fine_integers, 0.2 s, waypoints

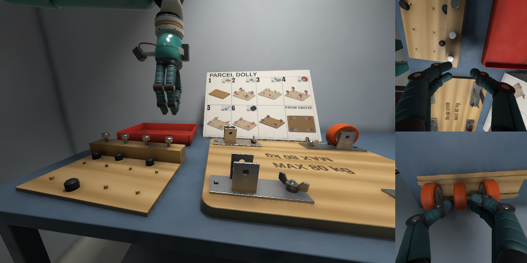R 441 -713 73, 0 -20 -98, 100 -1 1, 35, tips 0 -27 145, 12 26 147, -12 25 147. L 509 115 134, 0 1 -100, 100 1 0, 34, tips 0 26 146, 12 -25 147, -12 -25 147. Base. Camera 191 12 156, 96 12 -25, 13 -99 0
44091,-71276,7268,21234,20994,-2096,3531,0,-2698,14506,1151,2570,14669,-1152,2517,14667,50881,11462,13421,-22099,-22285,-112,3358,0,2599,14559,1151,-2459,14689,-1151,-2478,14691,0,0,0

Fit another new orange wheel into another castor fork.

44098,-71267,7058,21228,20987,-2077,3584,0,-2704,14501,1152,2580,14663,-1151,2502,14671,50865,11481,13433,-22098,-22289,-111,3410,0,2616,14560,1152,-2472,14684,-1152,-2443,14683,-1,-22,0
